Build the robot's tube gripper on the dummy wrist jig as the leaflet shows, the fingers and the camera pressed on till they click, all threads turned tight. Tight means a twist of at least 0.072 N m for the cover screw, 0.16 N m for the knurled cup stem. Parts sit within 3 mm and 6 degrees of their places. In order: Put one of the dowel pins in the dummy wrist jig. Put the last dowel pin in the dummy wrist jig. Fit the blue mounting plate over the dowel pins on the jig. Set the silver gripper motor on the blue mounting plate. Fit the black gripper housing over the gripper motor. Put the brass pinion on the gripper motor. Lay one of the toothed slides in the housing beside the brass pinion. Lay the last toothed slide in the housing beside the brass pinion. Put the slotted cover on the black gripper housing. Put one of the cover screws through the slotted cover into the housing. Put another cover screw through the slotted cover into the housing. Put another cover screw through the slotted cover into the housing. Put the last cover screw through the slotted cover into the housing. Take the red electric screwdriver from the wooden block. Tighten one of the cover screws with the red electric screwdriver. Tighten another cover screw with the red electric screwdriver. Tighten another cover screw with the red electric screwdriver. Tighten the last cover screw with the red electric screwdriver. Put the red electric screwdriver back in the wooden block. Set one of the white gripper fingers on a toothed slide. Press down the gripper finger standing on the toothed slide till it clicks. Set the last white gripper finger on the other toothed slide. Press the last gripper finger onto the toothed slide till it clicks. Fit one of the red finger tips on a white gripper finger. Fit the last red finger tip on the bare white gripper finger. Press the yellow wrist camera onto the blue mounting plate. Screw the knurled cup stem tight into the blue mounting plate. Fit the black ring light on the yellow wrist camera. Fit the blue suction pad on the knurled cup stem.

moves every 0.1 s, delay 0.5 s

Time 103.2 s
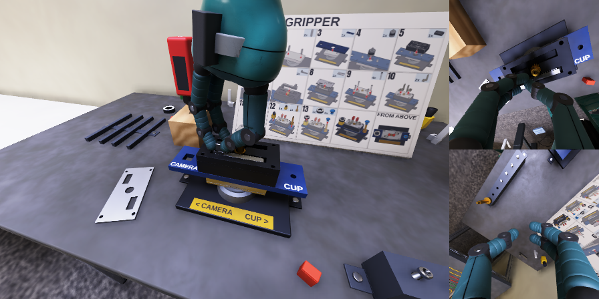C537 R583490286500600500451500587017t500482645i512516647m488516646e634447233 L500531294489599512570516431000t500508644i512499644m488491647e445429283 E500538

R545515517503527501500 L500500500t500504500i500496500m500496500
R550519519503528500500 Lt500507500i500490501m500493499
R552522520503527500500 Lt500507501i500489502m500495500
R552524520503527499500 L500498500t500504501i500490502
R551527520503527499500 L500489500i500493502m500499500
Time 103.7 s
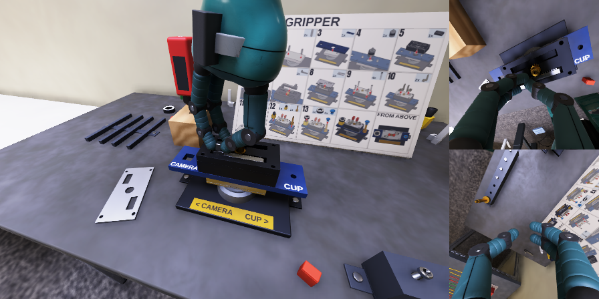C537 R590490288500600501466499594018t500482645i512517647m488517647e634446229 L500531294489599512570516431000t500510645i512499644m488490647e445429283 E500538

R549530520503526499500 L498479500i500496501
R548533519502526498500 L490469499
R545535518502526498500e499513514 L481463498499500499500
R541538517503525498500e499516515 L466461496498499499500
R536540516503523498500e499520516 L454462495497500498500e445480478
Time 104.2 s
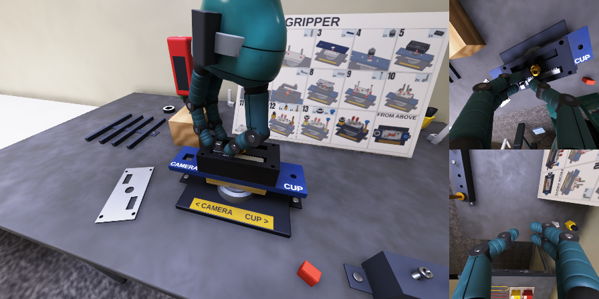C537 R617500299501600506518494598018t500482645i512517647m488517647e636447223 L500531294489599512570516431014t500517645i512488645m488483647e445429282 E500538

R526542511501517498500 L447468493497500498500e439486474
R517533509502512498500 L444469494498500498500e438491468
R508529504501507499500 L442475493497500498500e440499466
R502521502 L440477493497500499500e442504462
R500510501 L439479493497500499500e446508458
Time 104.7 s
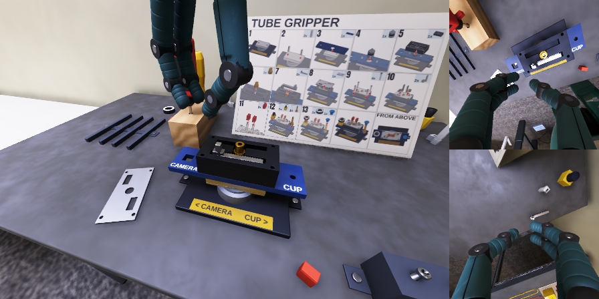C537 R644519309506599508563490577018t500482645i512517647m488517647e636455229 L491513294490599511571515431017t500517645i512484646m488483647e432419276 E500538

L439481493497500498500
L440484493497500498500
L441487494497500499500
L448491495497500499500
L456495496497500499500
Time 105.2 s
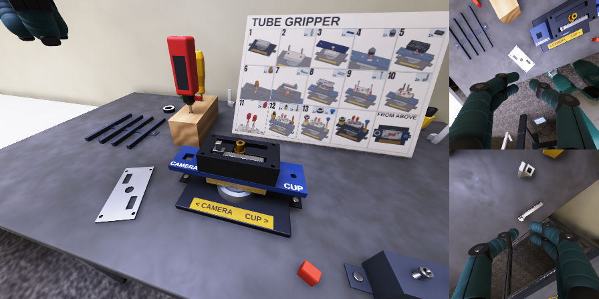C537 R653536312509599508577488563018t500482645i512517647m488517647e635463235 L460497290495600507571508430017t500517645i512484646m488483647e397415259 E500538

L469500498
L480504499499500500500
L490504499
hold
R500500500
